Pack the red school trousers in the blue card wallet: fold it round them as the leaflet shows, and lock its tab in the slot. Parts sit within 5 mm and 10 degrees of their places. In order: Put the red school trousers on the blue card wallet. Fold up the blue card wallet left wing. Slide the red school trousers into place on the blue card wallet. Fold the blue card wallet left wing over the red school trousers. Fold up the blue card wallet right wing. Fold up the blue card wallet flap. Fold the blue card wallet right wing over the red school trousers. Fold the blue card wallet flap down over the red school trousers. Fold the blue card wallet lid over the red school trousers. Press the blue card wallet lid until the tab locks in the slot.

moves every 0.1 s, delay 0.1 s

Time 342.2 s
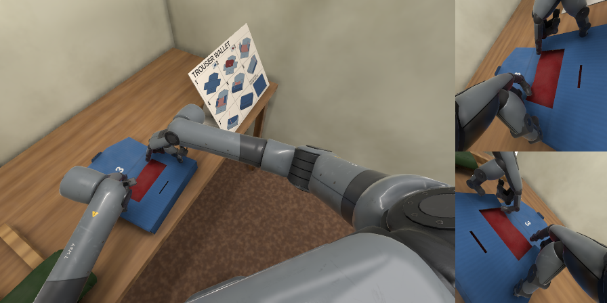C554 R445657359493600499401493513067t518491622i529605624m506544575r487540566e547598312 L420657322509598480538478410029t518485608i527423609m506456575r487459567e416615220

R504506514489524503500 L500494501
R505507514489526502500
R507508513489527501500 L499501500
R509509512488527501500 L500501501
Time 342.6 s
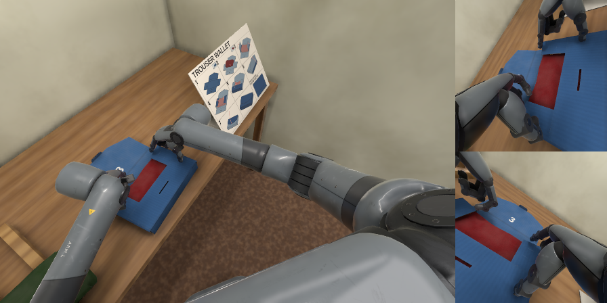C554 R447657365487598487414495550066t517491622i529605624m506544575r487540566e546602308 L420654322509598480538478410029t518485608i527423609m506456575r487459567e416615221

R510509511488527502500
R511510509489526502500
R509509506492521501500
R507509503494515501500
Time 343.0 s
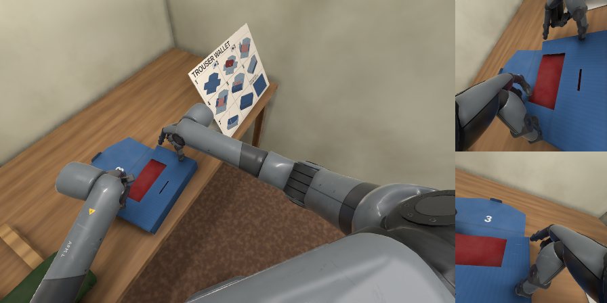C554 R450658369480595477435504576066t517492622i529605624m506544575r487540566e544604305 L420654322509598480538478410029t518485608i527423609m506456575r487459567e416615221

R504507500497509501500
hold
hold
hold
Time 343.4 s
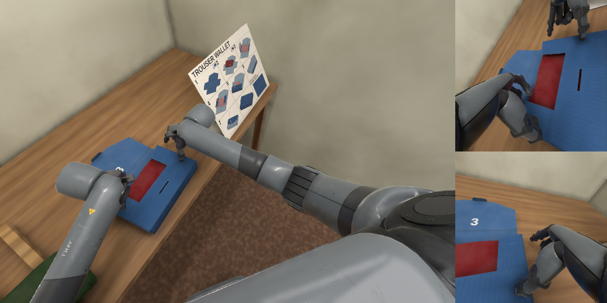C554 R452659371477594474447510584066t518492622i529605624m506544575r487540566e544605303 L420654322509598480538478410029t518485608i527423609m506456575r487459567e416615221

hold
L500500499
L500499499
hold
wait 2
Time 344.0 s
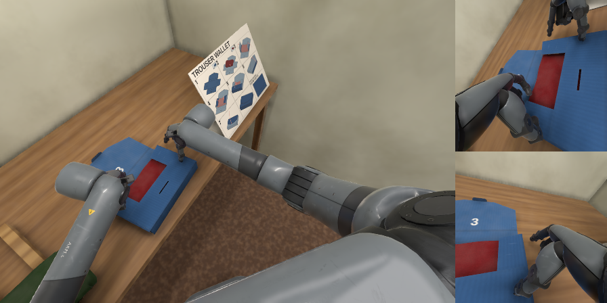C554 R452659370477594475447510584066t517492622i529605624m506544575r487540566e544605303 L420654321509598480538478410029t518485608i527423609m506456575r487459567e416615220

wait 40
Rt499501500
hold
hold
hold
hold
hold
hold
hold
R500505499500500499500 L495502493509502503500
R500505499498500498500 L489503485518505506500
R499505498497501498500 L486504479523507507500
R499504498497501498500t498501500 L486504478524508508500
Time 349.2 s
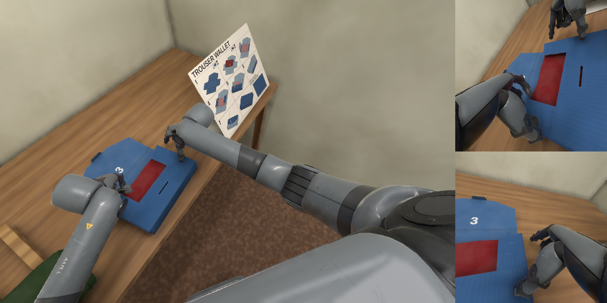C554 R452660370479594472447512584067t518491622i529605624m506544575r487540566e543604303 L418655319504600492535491407029t518485608i527423609m506456575r487459567e416614210

R500503499497501497500 L489507481524506508500
R500503500497501497500 L492510485523505507500
R499502499497499498500 L495514491520503506500
R498501499498497498500t501500500 L499516496516501505500
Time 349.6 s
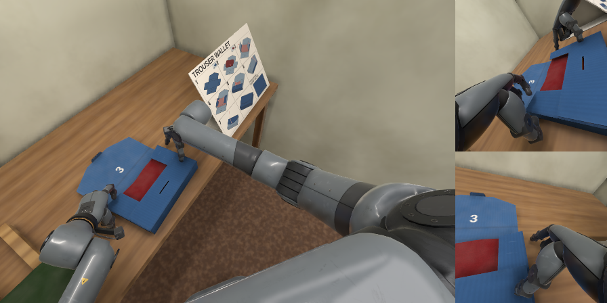C554 R452660370483593468449520584066t517492622i529605624m506544575r487540566e540603305 L412657312493596526526527407029t518485608i527423609m506456575r487459567e422610188

R497501498499494499500 L503513504510500502500
R496501498499492500500 L505508509504500501500
R495502498499491500500 L505503511
R495501498500491500500 L504501509
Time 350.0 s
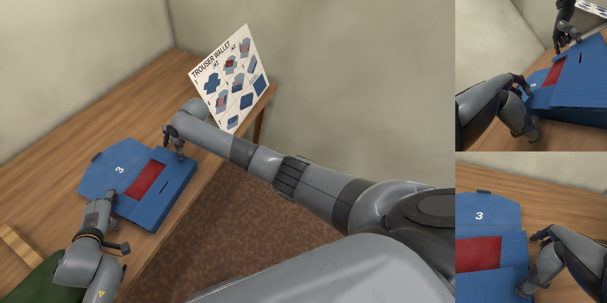C554 R451661369487592464443523579066t517492622i529605624m506544575r487540566e538601307 L413662313490591541523542412029t518485608i527423609m506456575r487459567e435613187

R497500498501494500500 L502499506
R498501498501497500500 L501499503t499500500
R499502499502499502500 L501500501
R500503500503500503500
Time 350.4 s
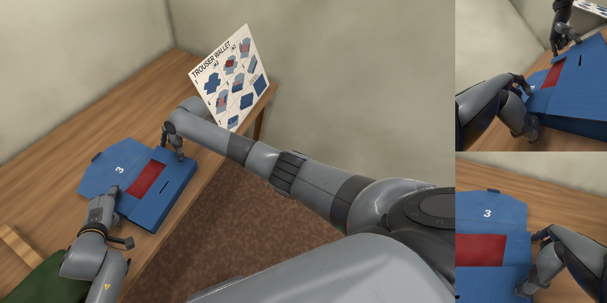C554 R450661368491592463436523573066t517492622i529605624m506544575r487540566e536599309 L414662316489591541523542412029t518485608i527423609m506456575r487459567e436615189

R502502501504503504500i500501500
R503502501504505505500
R504502502505508505500 L499500498
R505502502505510505500 L498500496
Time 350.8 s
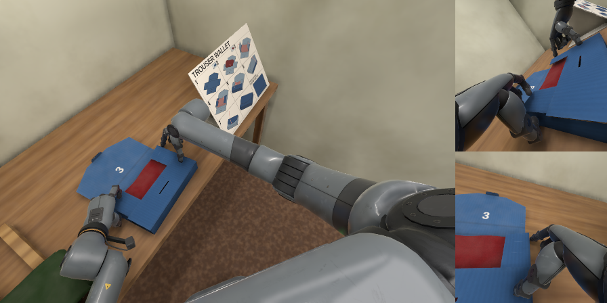C554 R450660369486593467437517576067t518491622i529605624m506544575r487540566e539601307 L414662316489591541523542412029t517485608i527423609m506456575r487459567e436615189

R504502501504509504500 L497500496
R503502501503507503500 L498500497
R501503500503504502500
hold
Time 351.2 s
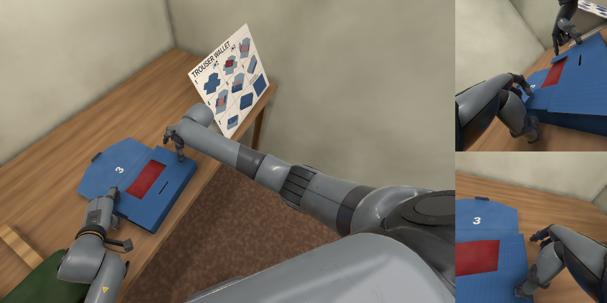C554 R452659370478594474445511583067t518490622i529604624m506544575r487540566e542605303 L413662315489591541523542412029t517485608i527423609m506456575r487459567e436614188

hold
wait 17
Rt499502501
hold
hold
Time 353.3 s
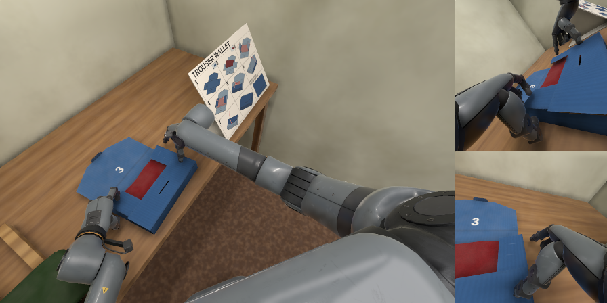C554 R451659370477594475446509584068t517490622i529604624m506544575r487540566e543605303 L413662314489591541523542412029t517485608i527423609m506456575r487459567e436614188

hold
hold
Rt500502500
Rt500503500
hold
Rt500503501
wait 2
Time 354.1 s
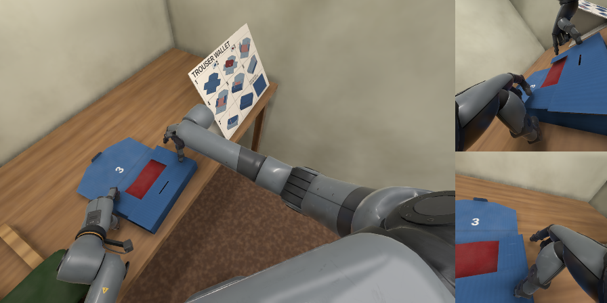C554 R451659370477594475446509584068t517490622i529604624m506544575r487540566e543605303 L413662314489591541523542412029t517485608i527423609m506456575r487459567e436614188

hold
hold
hold
hold
Rt500502500
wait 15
Rt501502501
hold
hold
hold
Rt500502500
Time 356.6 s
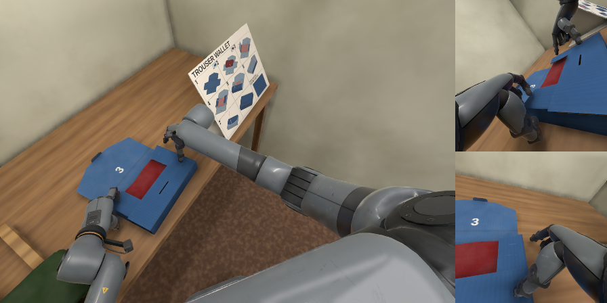C554 R452659370477594475446509584068t518490622i529604624m506544575r487540566e543605303 L413662314489591541523542412029t517485608i527423609m506456575r487459567e436614188

hold
Rt500502500 L499500500
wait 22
Rt499502500
hold
hold
hold
hold
hold
hold
hold
L499493501499500499500
L499485501496500499500
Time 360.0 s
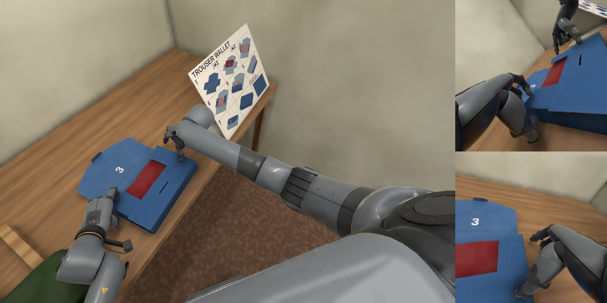C554 R452659370477594475446509584068t517490621i529604624m506544575r487540566e543605303 L413662314489591540523542412029t517485608i527423609m506456575r487459567e435614188

L501484503491499497500
R501505500500501500500 L504488507486497496500
R500505500499501499500t500502501 L507494513479495493500
R500505500497500498500 L510499517473494491500e471506552
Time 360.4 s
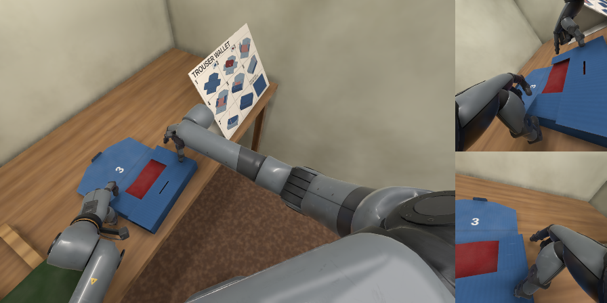C554 R452659371478594474447511584067t517490621i529604624m506544575r487540566e542605303 L415656317495598521529522407029t517485608i527423609m506456575r487459567e422613195

R500505500496500497500 L511501519471494490500e479507563
R500504500495500496500 L511502518472494491500e490506564
R500503499496499496500 L509505514480496494500
R499502499497498497500t500501500 L505510508488498496500
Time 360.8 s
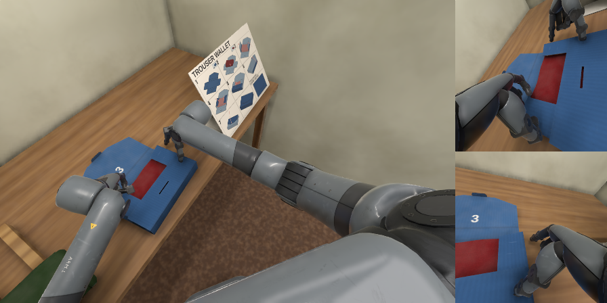C554 R452660370483593467447519583066t517491622i529604624m506544575r487540566e540603304 L420657322507599487537485408029t517485608i527423609m506456575r487459567e417615214

R498501498498496498500 L501512501
R496500497499493499500 L499510497
R496500497500491500500 L497507494
R496500497500491500500 L496503493
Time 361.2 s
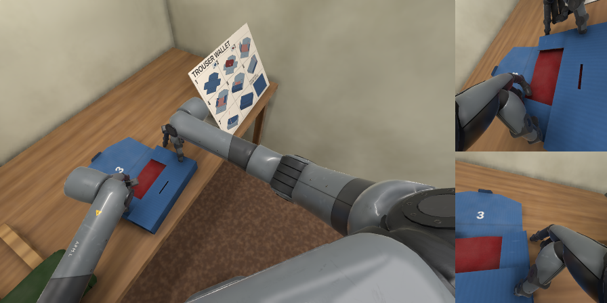C554 R451661369488592464441523578066t517492622i529604624m506544575r487540566e537601307 L420661322509598480537478410029t517485608i527423609m506456575r487459567e418615221

R497501498500493500500 L497500494
R497501498500494500500 L498500495
hold
R499501499501498501500
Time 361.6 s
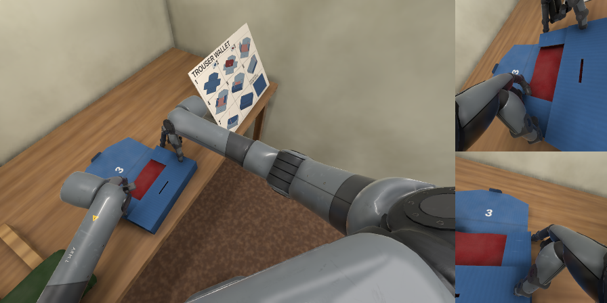C554 R450661368492592462434524571066t518491622i529604624m506544575r487540566e535599309 L419661320509598480537478410029t517485608i527422609m506456575r487459567e417615218

R500502499502500502500
R500502500503501504500
R501502501504504504500i500502499 L500499501i500500501
R503502501504507504500 L501499503
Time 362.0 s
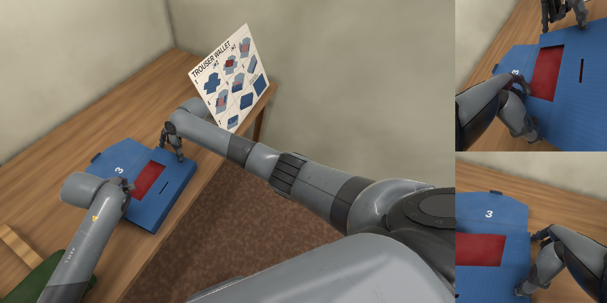C554 R450661369488593466434519573067t518490622i529604624m506544575r487540566e537600307 L419661320509598480537478410029t517485608i527422609m506456575r487459567e417615218

R505501502504509505500e516511490 L501499504
R506501503505511505500i500502499e517512489 L502499504
R505502502505510504500 Li500500499
R504502501503508503500
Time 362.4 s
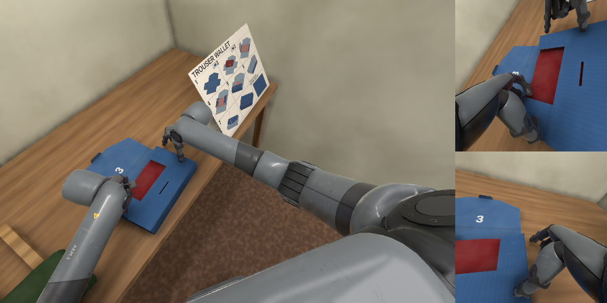C554 R451660370480594472442512581066t518490622i529602625m506544575r487540566e541603305 L419661321509598480537478410029t517485608i527422610m506456575r487459567e417615219

R502503500502505502500
hold
R500504500
hold
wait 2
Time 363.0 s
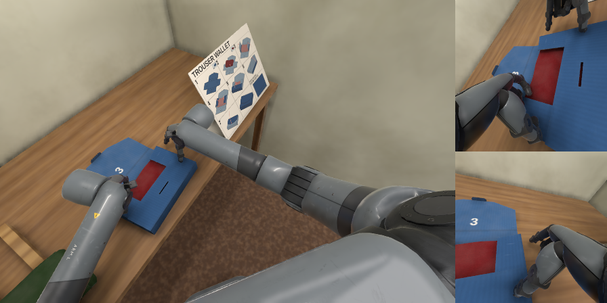C554 R452659370477594475447510584066t517490622i529601625m506544575r487540566e543605303 L419661321509598480537478410029t517485608i527422609m506456575r487459567e417615219

hold
hold
hold
hold
hold
hold
hold
hold
hold
hold
hold
hold
hold
Rt499502500
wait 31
Rt500502501
hold
hold
R500504499501500501500
hold
R501504499
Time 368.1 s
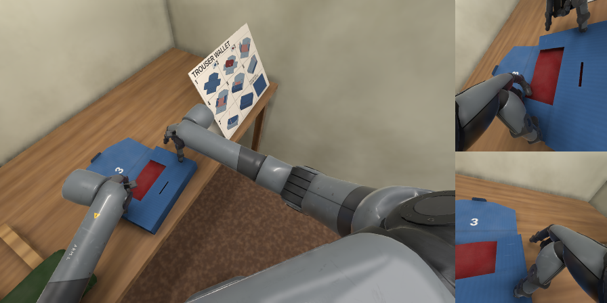C554 R451659370477594475446510584067t517490622i529601625m506544575r487540566e543605303 L419661321509598480537478410029t517485608i527422609m506456575r487459567e417615219

hold
Rt500502500
hold
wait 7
R500504499 L499501497
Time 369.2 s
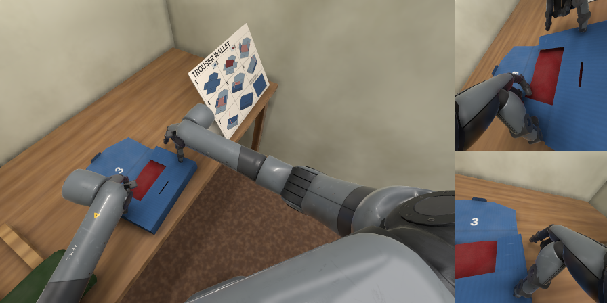C554 R452659370477594474446510584066t517490622i529602625m506544575r487540566e543605303 L419661321509598480537478410029t517485608i527422609m506456575r487459567e417615219

L497502494500499500500
L497501494
L498500496
L499499499
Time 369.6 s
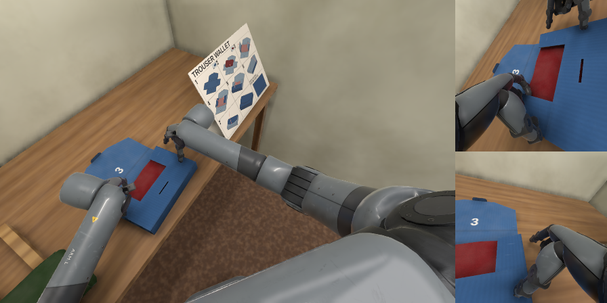C554 R452659370477594475446510584066t517490622i529602625m506544575r487540566e543605303 L419661319509598481538479410030t517485608i527422609m506456575r487459567e417615217

L500496502
L498488506500499500500i500502500
R499504499 L492481509500497500500
R500504499 L480481515500493500500
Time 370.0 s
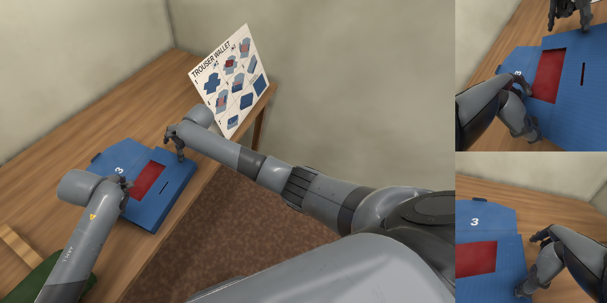C554 R451659370477594475446510584066t517490622i529602625m506544575r487540566e543605303 L418658321509598481539479410029t517485608i527423609m506456575r487459567e417615218

L468485521500489500500i500499500
L456491526500485500500i500499500
L449496528500484500500
L447501527500487501500
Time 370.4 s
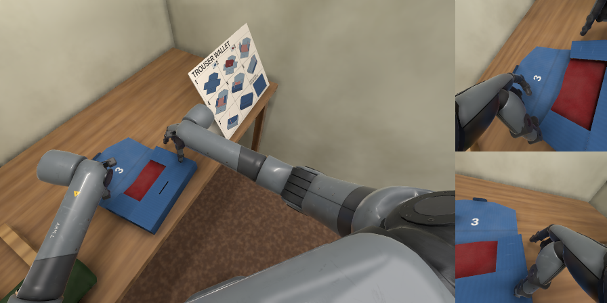C554 R451659370477594475446509584066t517491622i529602625m506544575r487540566e543605303 L403652330513598482554478419029t517485608i527422609m506456575r487459567e415614228

L447506525500492501500
L448511522501496501500
L452516520
L463522515500500500500
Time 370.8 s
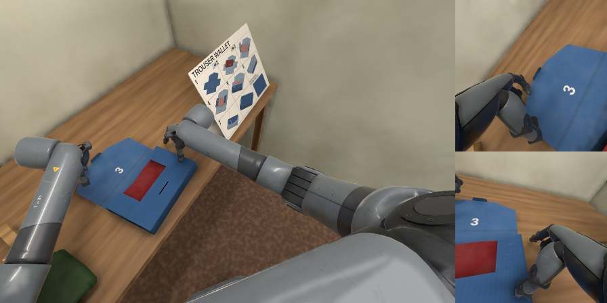C554 R451659370477594475446510584066t517490622i529602625m506544575r487540566e543605303 L381655340514598484563478425029t517485608i527422609m506456575r487459567e410608240

L475525510
L489526505500500500500
Rt501502500 L499523501499500500500
L505516499498500499500
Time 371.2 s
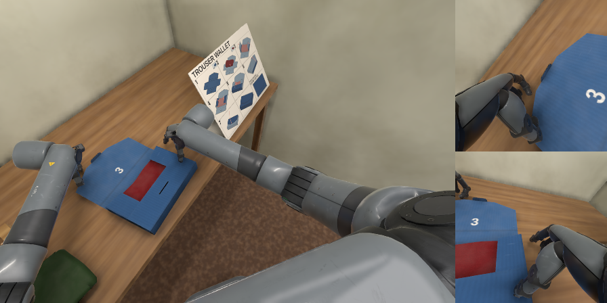C554 R452659370477594475446510584066t517490622i529602625m506544575r487540566e543605303 L373665344516597483563477426029t517485608i527422609m506456575r487459567e408604248

L509508499498500499500
L511502498497500499500
L511496496496501499500
L508488497493502499500
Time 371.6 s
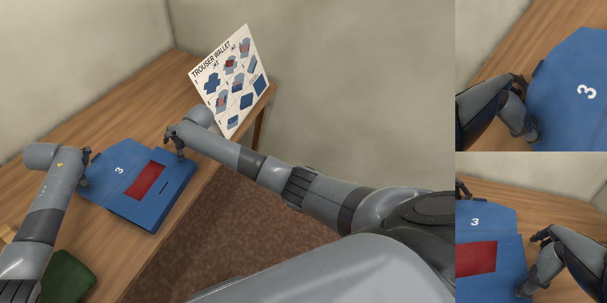C554 R452659370477594474446510584066t517490621i529603625m506544575r487540566e543605303 L377667342517596478562472426029t517485608i527422609m506456575r487459567e410605249

L505483499490502500500
L505477500489503501500
L506474499489503502500e494489512
L508470497491503503500
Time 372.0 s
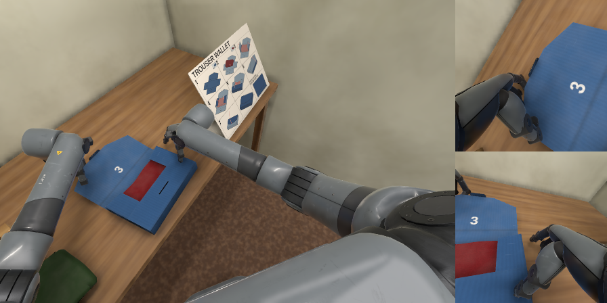C554 R452659370477594474446510584067t517490621i529603625m506544575r487540566e543605303 L380658341515592463559462429030t517485608i527422609m506456575r487459567e408601254

L512468495493503504500
L517467493494503504500i500501500
L521467491495503504500
L526468489498502504500
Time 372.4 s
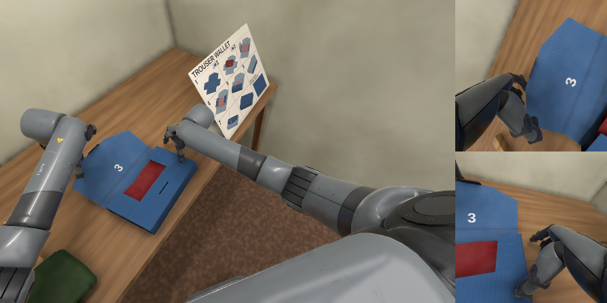C554 R452659370477594474446510584067t517490621i529603625m506544575r487540566e543605303 L385646338508589456559460430030t517485608i527422609m506456575r487459567e408601254

L530471487500501503500
L534475485502500503500
L537480483503500503500
L540486481505500504500i500502500
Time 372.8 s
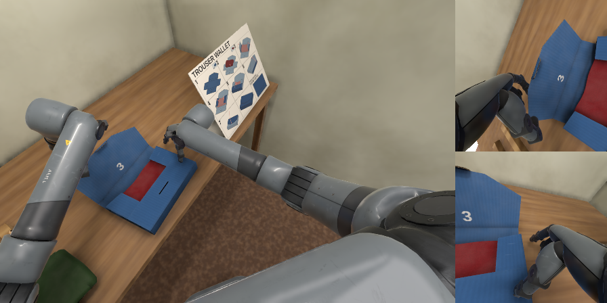C554 R452659370477594474446510584067t517490621i529603624m506544575r487540566e543605303 L400633331502591458560465428030t517485608i527422609m506456575r487459567e410606248

L542491481506500504500
L542497481506500503500
L542503480507499502500
L541510481508499501500e512513475
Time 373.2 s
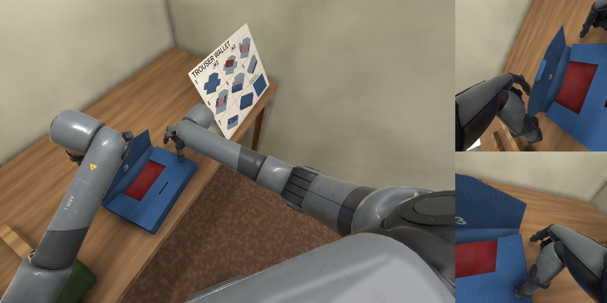C554 R452659370477594474446510584067t517490621i529603624m506544575r487540566e543605303 L418631323497595468563476426029t517485608i527423609m506456575r487459567e416612239

L539517482508499499500e511511473
R501504499 L535524483507499499500i500501499
R502504498 L531528485506499498500
R503505498 L525530488505499498500
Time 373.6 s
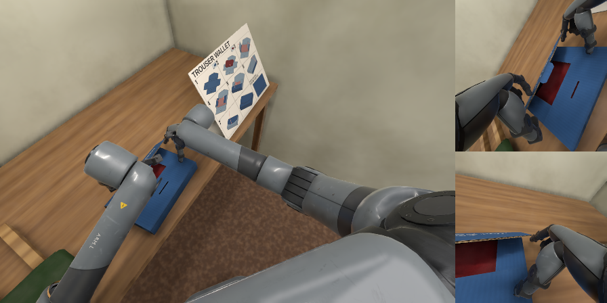C554 R452659370477594475446509584066t518491622i529603624m506544575r487540566e543605303 L432639317498597478564484424029t517485608i527424609m506456575r487459567e419616230

R503505498 L520530491504500498500i500500501
R503505498 L514526493502500498500i500500501
R504505497 L508520496
L504513498500500499500
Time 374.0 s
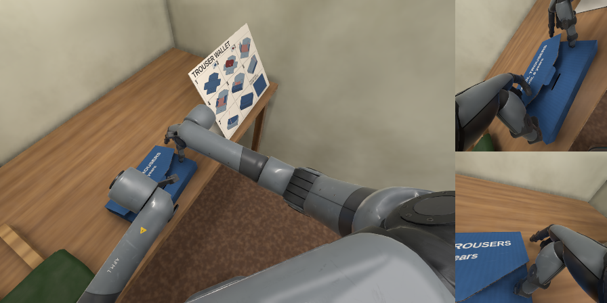C554 R453659370477594475446509584064t519493622i529603624m506544575r487540566e544606302 L440650314501598483564486424029t517485608i527423609m506456575r487459567e423618221

Rt499499500 L502508499
hold
Rt498499500 Li500499500
hold
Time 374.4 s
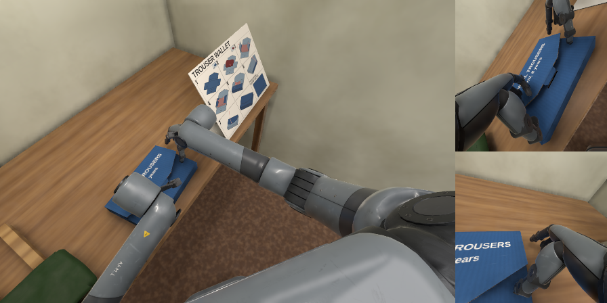C554 R453659369477594475446509584064t519493622i529603624m506544575r487540566e545606302 L440653313501598483564486424029t517485608i527423609m506456575r487459567e424618220

hold
Li500499500
hold
Rt498500500
hold
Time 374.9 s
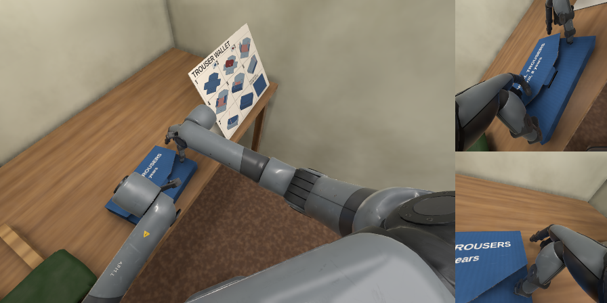C554 R453659369477594475446510584064t518493622i529603624m506544575r487540566e545606302 L440653313501598483564486424029t517485608i527423609m506456575r487459567e424618220

hold
hold
Rt497500500
hold
hold
hold
Rt498500500
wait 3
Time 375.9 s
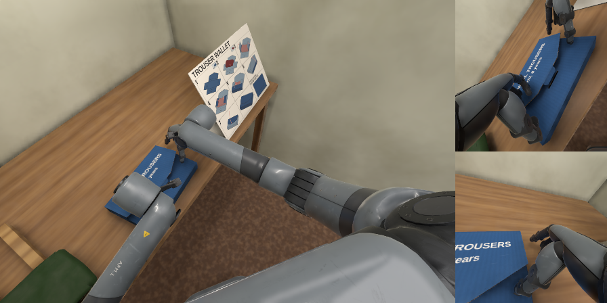C554 R453659369477594475446510584065t517492622i529603624m506544575r487540566e545606302 L440653313501598483564486424029t517485608i527423609m506456575r487459567e424618220

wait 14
Li500500501
hold
hold
hold
Li500499500
hold
hold
hold
hold
hold
hold
hold
hold
hold
hold
hold
Rt499500500
hold
hold
R502505499 Li500500499
hold
R502505498
hold
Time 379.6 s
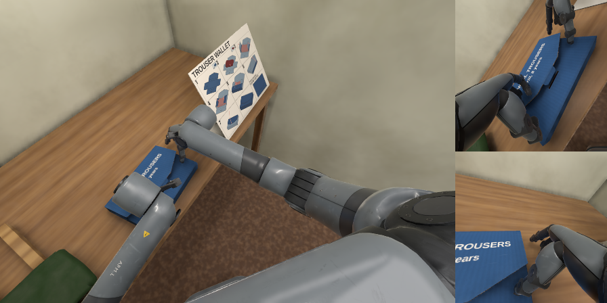C554 R453659369477594475446509584065t518492622i529603624m506544575r487540566e545606302 L440653313501598483564486424029t517485608i527423608m506456575r487459567e424618220

Li500500501
hold
hold
hold
hold
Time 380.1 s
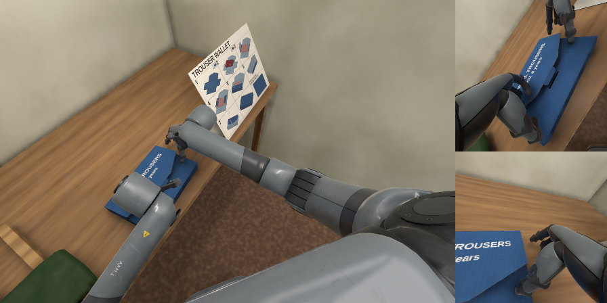C554 R453659369477594475446509584065t518492622i529603624m506544575r487540566e545606302 L440653313501598483564486424029t517485608i527423609m506456575r487459567e424618220

hold
hold
Rt498500500
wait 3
L501503500
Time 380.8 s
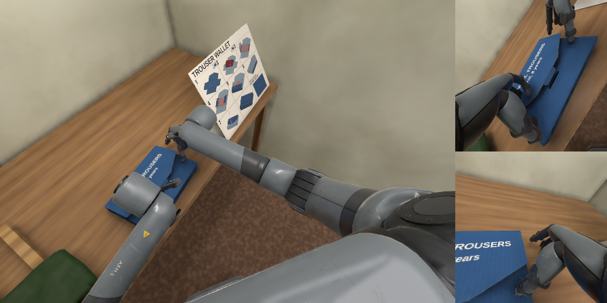C554 R453659369477594475446509584065t517492622i529603624m506544575r487540566e545606302 L440653313501598483564486424029t517485608i527423609m506456575r487459567e424618220

Rt499501500 L501506500i500499500
L501507500
L500507500
L500506500i500499501
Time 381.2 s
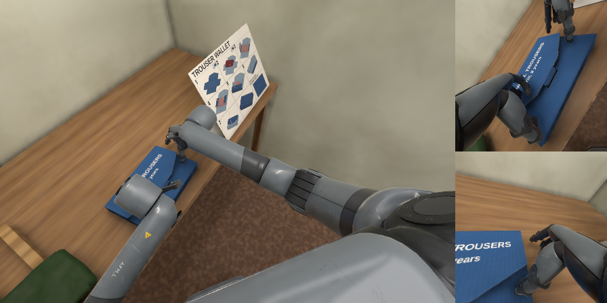C554 R453659369477594475446510584065t517492622i529603624m506544575r487540566e545606302 L441655313501598483564486424029t517485608i527422609m506456575r487459567e424618219

L500504501
L500502501
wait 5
R500505500 L500501500i500500499
R498505501
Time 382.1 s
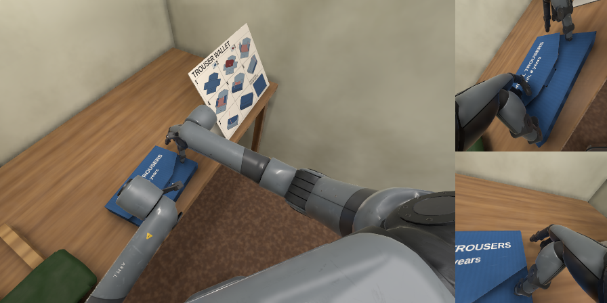C554 R453659369477594475446510584065t517492622i529603624m506544575r487540566e545606302 L441656313501598483564486424030t517485608i527422609m506456575r487459567e424618219

R497505501 L500502500
R497504501 L499502501
R496504501 L499502501i500500501
R496504501 L500502501
